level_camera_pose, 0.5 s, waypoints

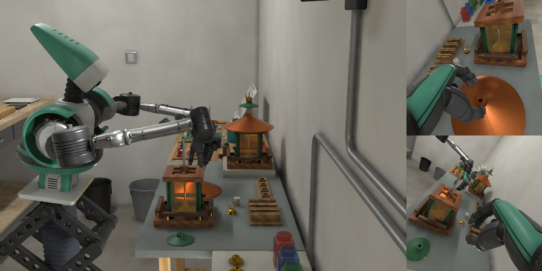R -9 416 1431, -1 94 34, 15 -33 93, 19, tips 15 30 125, 23 64 126, 6 64 125, -10 40 66, -21 40 60. L -42 594 1946, -29 94 -19, -54 0 84, 52, tips 15 -13 124, 24 -80 126, 7 -80 125, -10 -40 66, -21 -39 59. Base. Camera 700, 0 23 97, 100 1 0
R498604608499594534515467593019t500500500i500500500m500500500r500500500l500500500 L489649737471594481446500584052t500500500i500500500m500500500r500500500l500500500 B500500500

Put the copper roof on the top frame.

L490659737472594482446500584052m500501500
